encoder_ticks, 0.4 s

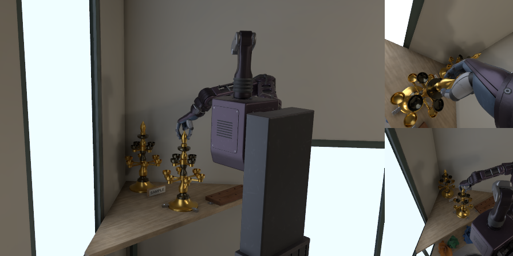R joints 114 55 -113 128 67 -58 61, 458 -123 315, -1 0 -100, 93 37 -1, 22, tips 12 23 104, 20 58 105, 5 58 105, -8 36 47, -18 35 43. Torso joints 805. Base. Camera -804 1033 704, 71 -68 -20, -69 -73 2
3351,2669,760,3506,2814,1393,2738,22,12,23,104,20,58,105,5,58,105,-8,36,47,-18,35,43,805,0,0,2048

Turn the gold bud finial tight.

3464,2416,629,3487,2871,1129,3453,7,15,38,99,19,49,103,5,51,103,-8,36,47,-18,35,43,805,0,0,2048
